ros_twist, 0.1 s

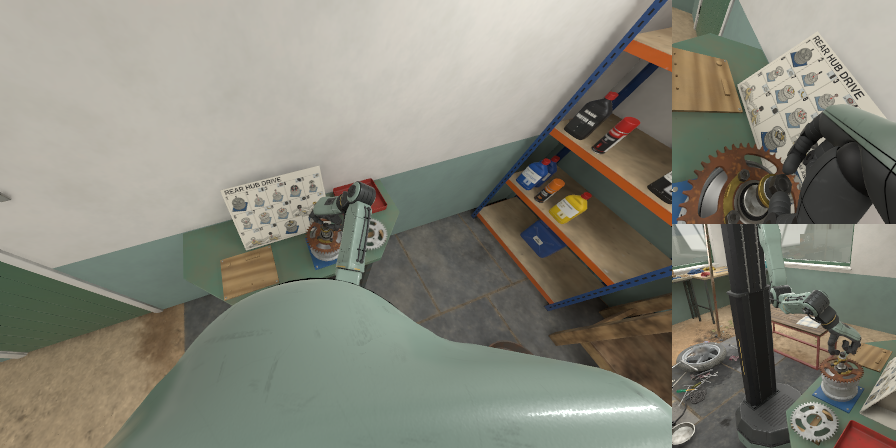R 587 -98 201, -1 -1 -100, 65 76 -1, 13, tips 23 33 129, 24 77 130, 8 53 76, -13 52 68. Base. Head -14 58. Camera 96 -17 993, 52 -13 -84, -24 -97 0

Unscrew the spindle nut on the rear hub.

twist: {linear: {x: -0.005, y: -0.009, z: -0.002}, angular: {x: 0.01, y: 0.00, z: -1.47}}
gripper: {position: 0.013}
thumb: {thumb_x: 0.000, thumb_y: 0.000, thumb_z: 0.000}
index: {index_x: 0.000, index_y: 0.000, index_z: 0.000}
middle: {middle_x: 0.000, middle_y: -0.011, middle_z: 0.057}
ring: {ring_x: 0.000, ring_y: -0.016, ring_z: 0.042}
cmd_vel: {linear: {x: 0.000, y: 0.000}, angular: {z: 0.00}}
head: {pan: 0.00, tilt: 0.00}
